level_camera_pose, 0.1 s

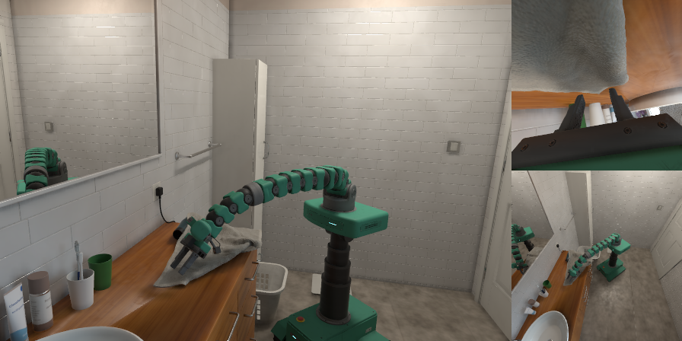R -255 576 1075, -55 67 -50, 67 0 -74, 45. Camera 799, 1 20 98, 100 -3 0
R436644519445567450567500426045

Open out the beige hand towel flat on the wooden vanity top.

R437645520445568452566500425045
